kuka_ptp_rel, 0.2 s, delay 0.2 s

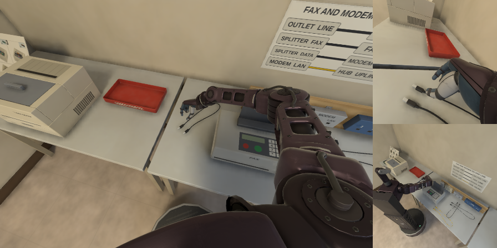R joints 65 46 -96 71 116 -27 -16, 552 -164 70, -17 35 -92, 90 43 0, 14, tips 12 20 104, 13 58 106, 5 37 62, -8 34 55, -18 33 50. Torso joints 686. Base. Head -19 55. Camera 119 -26 656, 54 -18 -82, -32 -95 0

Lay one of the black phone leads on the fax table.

PTP_REL {A1 -0.93, A2 -0.48, A3 -0.09, A4 -0.10, A5 -0.36, A6 1.00, A7 0.03}
GRIP(13.8)
